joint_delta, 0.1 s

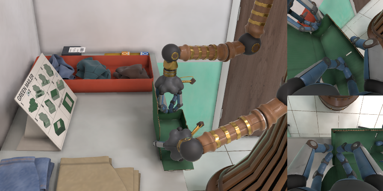R joints -5 3 -12 95 5 -96 -29, 538 -82 74, 0 8 -100, 69 72 6, 21, tips 0 -23 173, 18 2 171, 2 18 171, -21 -4 172. L joints -13 4 29 73 52 -93 -20, 535 116 43, 3 -83 -56, -100 -3 -1, 138, tips 0 79 183, -28 -1 148, -3 -78 186, -23 0 178. Torso joints 588. Base. Camera 779 1220 976, -8 -84 -53, -100 8 2

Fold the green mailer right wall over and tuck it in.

R515497516522568492480498t500502499i500500500m500501500r502502499 L502503502484504501492485t500498500i499499499m499505500r483501505 B500500500
